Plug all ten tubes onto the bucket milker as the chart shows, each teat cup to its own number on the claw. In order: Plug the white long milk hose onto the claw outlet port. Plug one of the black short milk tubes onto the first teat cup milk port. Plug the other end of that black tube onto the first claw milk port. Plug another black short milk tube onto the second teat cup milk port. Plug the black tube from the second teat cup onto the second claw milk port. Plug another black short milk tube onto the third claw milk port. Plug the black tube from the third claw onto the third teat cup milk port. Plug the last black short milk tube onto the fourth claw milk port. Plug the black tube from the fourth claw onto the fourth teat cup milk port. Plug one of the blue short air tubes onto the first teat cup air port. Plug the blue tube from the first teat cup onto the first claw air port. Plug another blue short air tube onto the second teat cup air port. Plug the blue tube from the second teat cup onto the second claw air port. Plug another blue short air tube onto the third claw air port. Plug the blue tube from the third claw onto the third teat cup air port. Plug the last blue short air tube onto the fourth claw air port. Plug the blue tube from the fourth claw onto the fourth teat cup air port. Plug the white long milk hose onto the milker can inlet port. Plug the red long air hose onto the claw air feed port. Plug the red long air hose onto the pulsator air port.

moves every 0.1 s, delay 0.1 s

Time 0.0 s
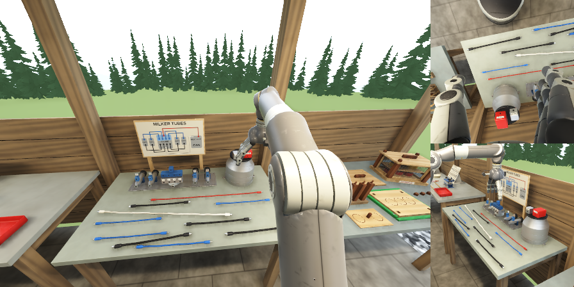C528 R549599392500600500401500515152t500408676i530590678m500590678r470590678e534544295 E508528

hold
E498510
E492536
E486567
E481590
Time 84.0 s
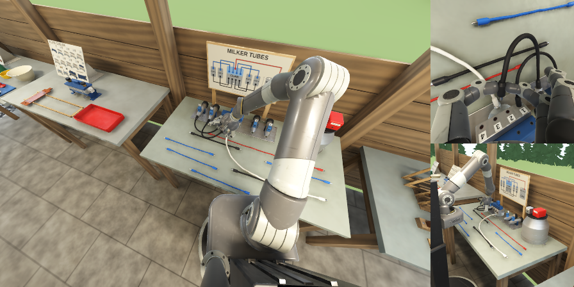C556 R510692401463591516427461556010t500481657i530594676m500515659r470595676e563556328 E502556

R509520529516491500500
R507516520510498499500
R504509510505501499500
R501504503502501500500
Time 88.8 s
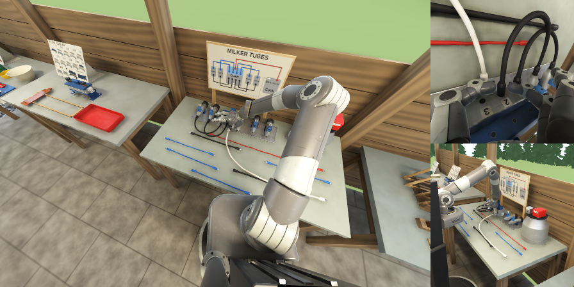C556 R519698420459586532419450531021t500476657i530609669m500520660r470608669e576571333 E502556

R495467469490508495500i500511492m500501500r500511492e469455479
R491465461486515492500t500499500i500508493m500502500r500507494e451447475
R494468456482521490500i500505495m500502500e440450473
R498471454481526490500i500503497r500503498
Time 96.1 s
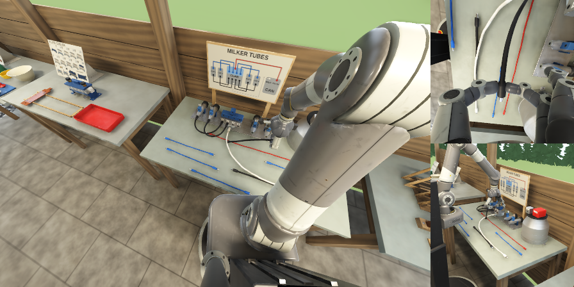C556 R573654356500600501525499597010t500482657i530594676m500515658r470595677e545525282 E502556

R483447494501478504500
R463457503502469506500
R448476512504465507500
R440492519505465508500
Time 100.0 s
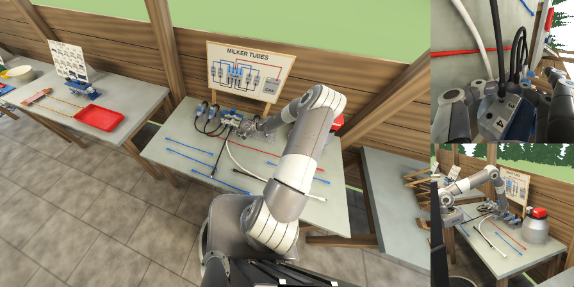C556 R526699414423553536451415522010t500482657i530594676m500515658r470595677e580579336 E502556

R502500505
R502500505
R503500506
R504499508
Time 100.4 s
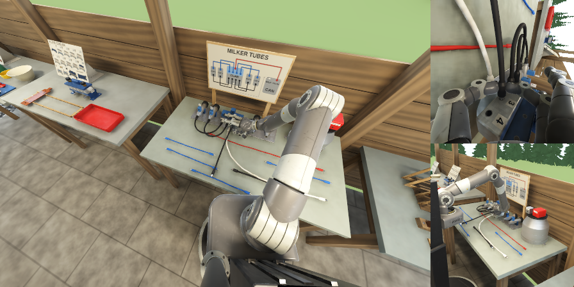C556 R526699416423553536451415522010t500482657i530594676m500515658r470595677e580580337 E502556

R504499508
R505498510
R506498512
R506498513
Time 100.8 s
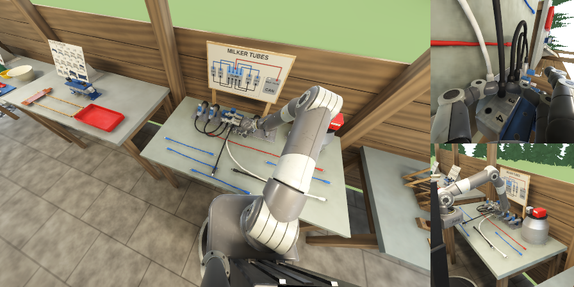C556 R527699418423553536451415521010t500482657i530594676m500515658r470596676e580581338 E502556

R504498510
R505498510
hold
hold
R502499504
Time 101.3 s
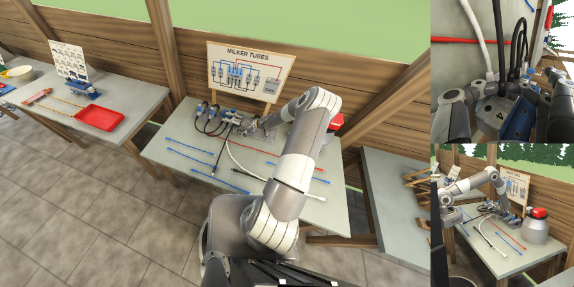C556 R527699419423553536452415522010t500481657i530594676m500515658r470598675e580581338 E502556

R500499500
R500499498
R500499497
hold
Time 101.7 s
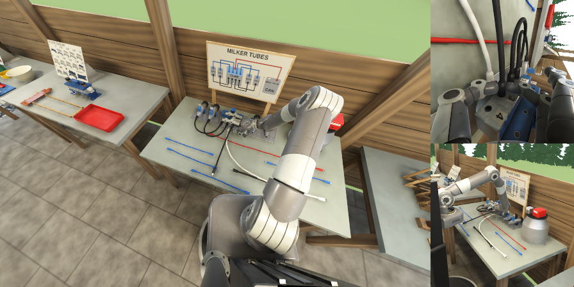C556 R527699418424553537452415522010t500482657i530594676m500515658r470598675e580580337 E502556

hold
R500500498t500509495m500485493r500498501
Rt500500499m500499500r500501500
Rt500498500m500501500r500499500
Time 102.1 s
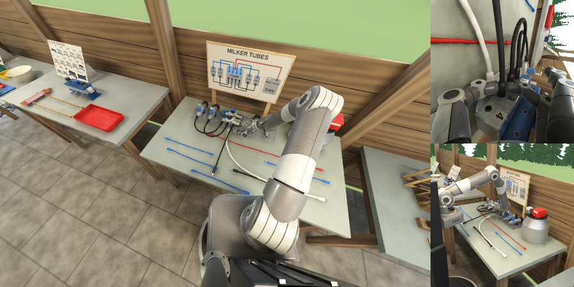C556 R527699418423553536452415522011t500481658i530594676m500515659r470598675e580580337 E502556

R499500498t500498499m500502499r500499500
Rt500497499m500503499
Rt500497500i500502499r500502499
Ri500504498m500502500r500504499
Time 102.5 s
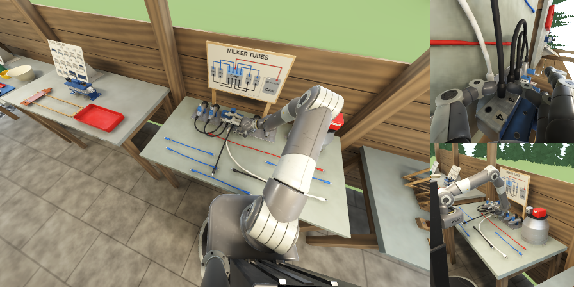C556 R527699417423553536452415522016t500478657i530594676m500518659r470598675e580580337 E502556

Ri500505498r500505498
R503497497i500516492m500502501r500513492
R508492491i500519489r500514491
R508484482494503497500i500516490r500515490e499473486
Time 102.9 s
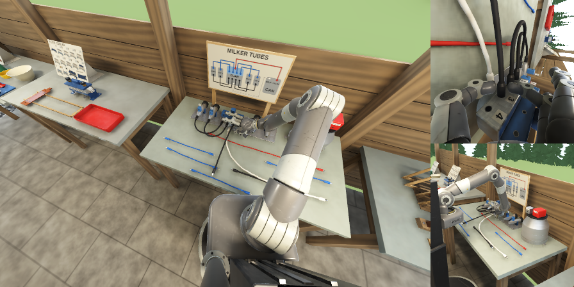C556 R528698416424553536451415522021t500476657i530606670m500520659r470608670e580580336 E502556

R502476474485507492500i500513491r500512491e487453478
R494473470479512489500t500499501i500509493m500502501r500508493e470444476
R489478471476516490500t500499500i500506495
R487483473475519492500t500499500r500503497
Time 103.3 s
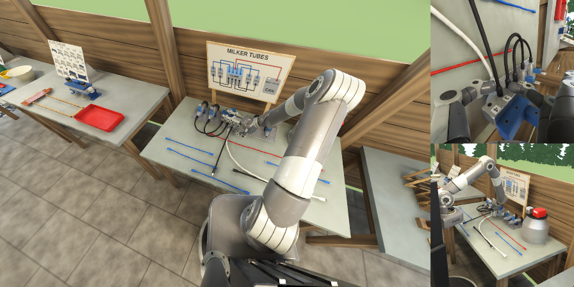C556 R528689405435569532448429548023t500476658i530622660m500522660r470621660e575562328 E502556

R487490475475523495500i500504496m500501500r500503497
R487495476475526496500i500503497
R488498476476528497500
R487499477478530498500i500504497r500503497
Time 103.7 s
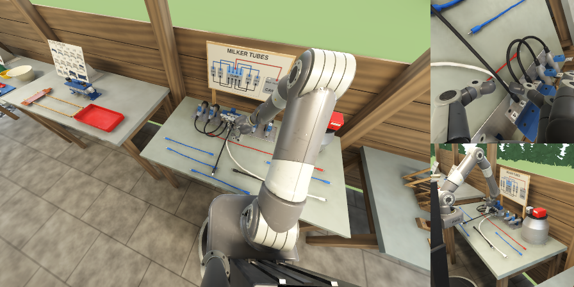C556 R524685395449582525466453582024t500475658i530622659m500523660r470620661e554547322 E502556

R488500478480530498500
R488500478482530498500i500502498r500503497
R488500478483530497500r500503497
R489501479484529496500r500503497
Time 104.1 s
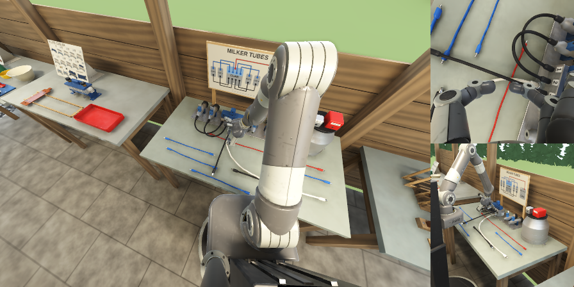C556 R518685384462591519514485598025t500475658i530625656m500523660r470618663e538541317 E502556

R488501480485529496500r500503497
R488501479486530496500
R489500479487531496500r500505496
R489501479488531495500r500506495
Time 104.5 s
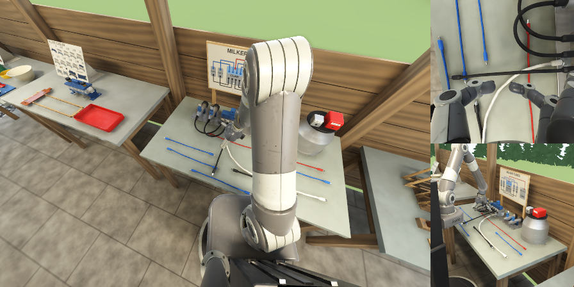C556 R513686374474596513556504582025t500475658i530625656m500523660r470616665e524538311 E502556

R488501480489531494500r500506495e461500483
R488501479490532493500r500505496e459502481
R488501478491532493500r500505496e460504480
R488502478492533493500r500504496e460506480
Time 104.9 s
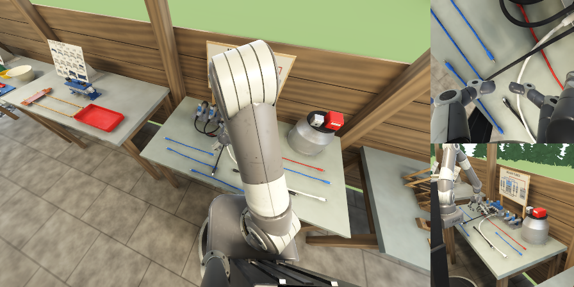C556 R509686365487599507589509545025t500475658i530625657m500523660r470621660e509538304 E502556

R488502478493534492500e459508478
R487506477494534492500r500503497e456513478
R485514473495535492500r500503497e453520480
R484525471495533493500e455525487
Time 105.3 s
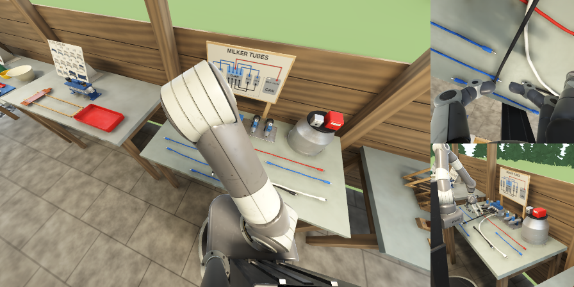C556 R504687356498600501600502500025t500475658i530625657m500523660r470621661e491541295 E502556

R485535472495526495500
R489536477496518498500r500503497
R492528485497510500500
R496517491498505501500r500503497
